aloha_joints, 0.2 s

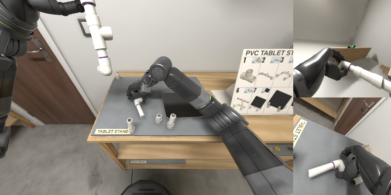R joints 80 15 -55 92 68 -81 0, 524 50 37, 0 0 -100, 41 91 0, 52, tips 15 13 124, 24 80 126, 6 80 125, -10 40 66, -21 39 60. L joints 75 49 -23 110 138 -27 -54, 466 130 426, 48 -87 -10, 22 22 -95, 24, tips 16 -27 124, 24 -68 125, 6 -65 124, -10 -43 56, -22 -42 51. Torso joints 176. Base. Head 0 35. Camera 169 2 409, 71 0 -71, 0 -100 0
[1.311, 0.861, -0.396, 1.922, 2.403, -0.465, -0.939, 0.25, 0.016, -0.027, 0.124, 0.024, -0.068, 0.125, 0.006, -0.065, 0.124, -0.010, -0.043, 0.056, -0.022, -0.042, 0.051, 1.390, 0.255, -0.962, 1.607, 1.195, -1.422, 0.001, 0.54, 0.015, 0.013, 0.124, 0.024, 0.080, 0.126, 0.006, 0.080, 0.125, -0.010, 0.040, 0.066, -0.021, 0.039, 0.060, 0.176, 0.000, 0.000, 0.000, 0.000, 0.610]

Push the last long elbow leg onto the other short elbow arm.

[1.312, 0.862, -0.396, 1.922, 2.404, -0.464, -0.938, 0.09, 0.018, -0.045, 0.119, 0.023, -0.056, 0.122, 0.006, -0.059, 0.122, -0.010, -0.043, 0.056, -0.021, -0.042, 0.051, 1.373, 0.259, -0.968, 1.610, 1.185, -1.408, -0.004, 0.55, 0.015, 0.013, 0.125, 0.024, 0.080, 0.126, 0.006, 0.080, 0.125, -0.010, 0.040, 0.066, -0.021, 0.039, 0.060, 0.176, 0.000, 0.000, 0.000, -0.002, 0.611]
